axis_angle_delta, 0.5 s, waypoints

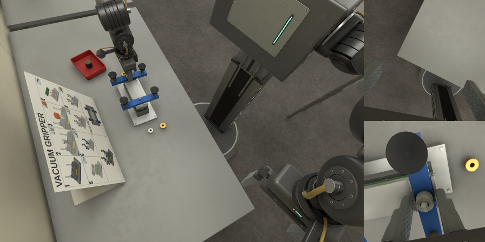R 441 -302 130, 0 0 -100, -27 -96 0, 32. L 532 342 434, 0 0 -100, 0 -100 0, 110. Base. Camera 714 206 840, -38 -25 -89, -73 67 12

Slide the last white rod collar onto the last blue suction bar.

right position: 0.0 0.1 2.0; gripper: 3.8
left position: 0.0 0.0 0.0
base: 0.0 0.0 0.0
